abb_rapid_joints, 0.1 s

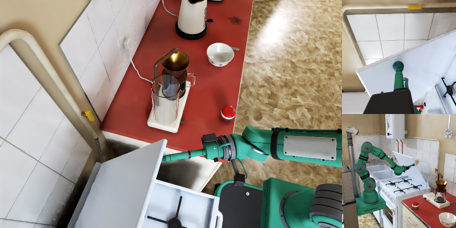R joints 16 -22 34 125 -33 -68 133, 621 49 316, 90 43 -2, 5 -14 -99, 40. Torso joints 507. Camera 523 209 900, 11 -48 -87, -96 -26 3
MoveAbsJ [16.3,-22.2,33.6,124.7,-32.9,-68.2,133.5], vmax, fine, tool0;
g_MoveTo 40.0;
Set_torso [507.1];

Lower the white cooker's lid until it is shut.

MoveAbsJ [22.5,-19.1,30.9,122.8,-47.2,-73.5,141.6], vmax, fine, tool0;
